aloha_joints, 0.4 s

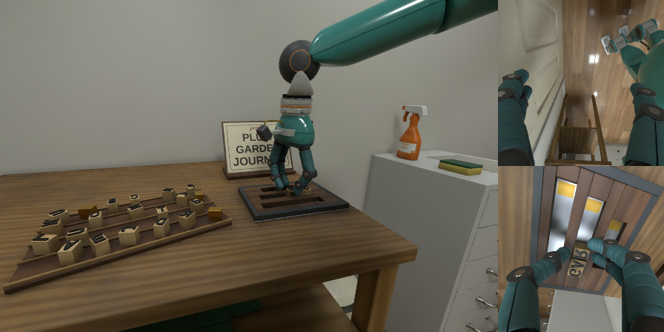R joints 64 102 -60 115 91 -68 45, 403 -432 40, 5 -3 -100, 98 -21 5, 25, tips 0 -22 145, 12 16 146, -12 22 147. L joints -43 95 105 140 -48 108 -64, 194 339 275, 1 0 -100, -50 -87 -1, 126, tips 0 75 145, 12 -74 147, -12 -74 147. Torso joints 437. Base. Head -46 16. Camera 169 -67 202, 67 -69 -27, -72 -70 0
[-0.742, 1.660, 1.826, 2.439, -0.830, 1.889, -1.120, 1.00, 0.000, 0.075, 0.145, 0.012, -0.074, 0.147, -0.012, -0.074, 0.147, 1.112, 1.781, -1.047, 2.012, 1.592, -1.192, 0.790, 0.19, 0.000, -0.022, 0.145, 0.012, 0.016, 0.146, -0.012, 0.022, 0.147, 0.437, 0.000, 0.000, 0.000, -0.799, 0.276]

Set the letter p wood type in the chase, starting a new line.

[-0.743, 1.660, 1.826, 2.438, -0.831, 1.888, -1.120, 1.00, 0.000, 0.075, 0.145, 0.012, -0.074, 0.147, -0.012, -0.074, 0.147, 1.203, 1.711, -0.985, 2.012, 1.618, -1.342, 0.885, 0.20, 0.000, -0.021, 0.145, 0.012, 0.021, 0.147, -0.012, 0.021, 0.146, 0.437, 0.000, 0.000, 0.000, -0.799, 0.276]
